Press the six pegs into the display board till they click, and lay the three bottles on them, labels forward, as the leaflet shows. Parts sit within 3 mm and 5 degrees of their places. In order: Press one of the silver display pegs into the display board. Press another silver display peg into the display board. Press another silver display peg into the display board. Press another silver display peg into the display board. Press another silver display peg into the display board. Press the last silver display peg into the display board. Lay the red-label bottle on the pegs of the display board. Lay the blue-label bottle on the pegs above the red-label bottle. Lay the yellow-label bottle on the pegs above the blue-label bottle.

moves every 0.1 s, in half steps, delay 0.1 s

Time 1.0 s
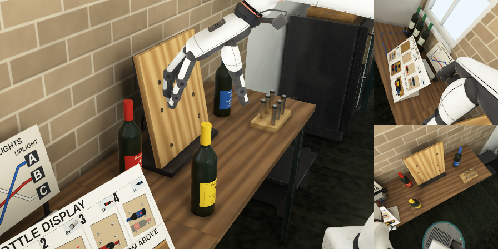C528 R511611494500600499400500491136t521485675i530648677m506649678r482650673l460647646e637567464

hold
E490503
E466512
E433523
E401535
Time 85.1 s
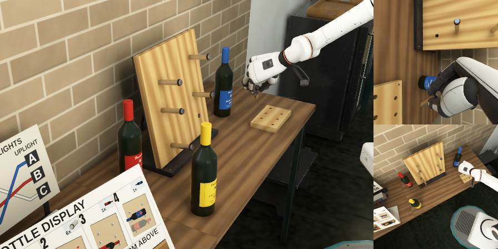C528 R571684680499575566401509488005t522552677i534576678m508581679r486561579l469559572e670569595

R472512449526478500500
R467514438532472499500
R462516431536464502500
R460518426537458504500
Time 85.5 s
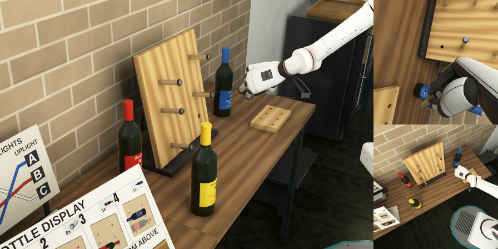C528 R564686669486559579405514473005t522552677i534576678m508581679r486561579l469559572e668569593

R460518428532454504500
R463516435528450503500
R469514444521448504500
R474514450517448504500t500520493
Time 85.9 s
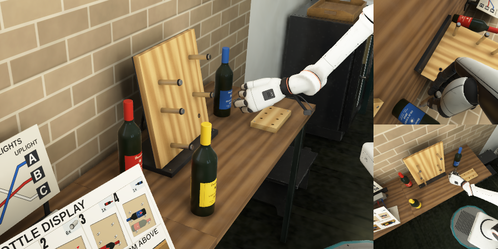C528 R554689654456539581419522446005t522552677i534577678m508581679r486561579l469559572e663570594

R477516456514448503500
R478518459513446501500
R478516464512446502500
R475514472509450505500
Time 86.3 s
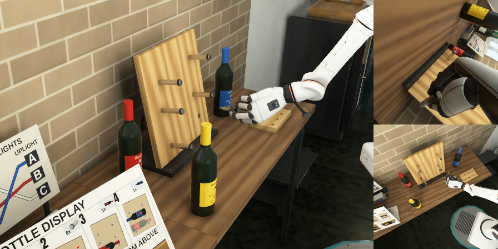C528 R547691643427529562445528422005t522552677i534576678m508581679r486561579l469559572e658573601

R467516484506458504500
R461516495505470502500
R461512506503484501500
R469506509500492500500t499519494
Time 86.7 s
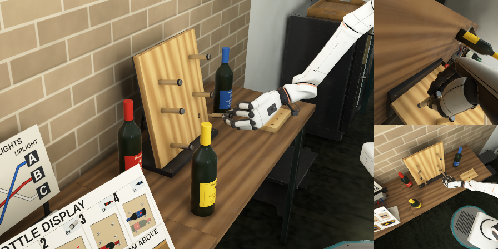C528 R538695639412524541467531411005t522552677i534576678m508581679r486561579l469559572e650579608

R483502505
R493500503t499520493
Rt499516495i498494498m500490496
Rt499514495i498495498
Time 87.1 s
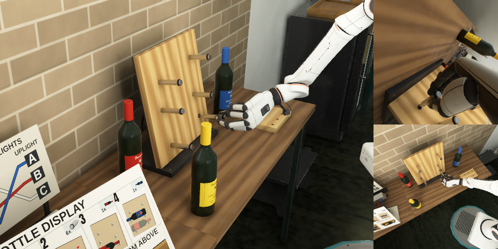C528 R534695640411524539469531410006t521552677i534576678m508581679r486561579l469559572e648580610

hold
hold
hold
hold
